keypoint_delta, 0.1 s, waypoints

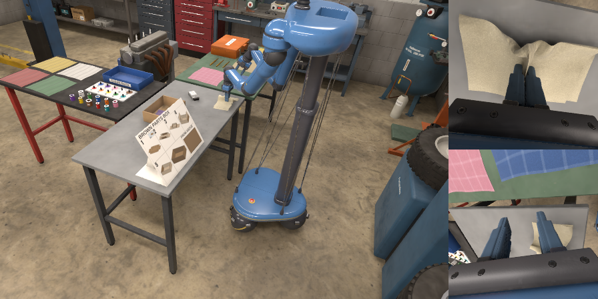R 158 931 2089, -39 91 17, 83 42 -37, 41. L 83 1064 1917, 0 100 0, -41 0 -91, 6. Base. Camera 1093, 4 62 78, 100 -6 0

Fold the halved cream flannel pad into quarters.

R500500500 L500495500501500505498499497 B500500500
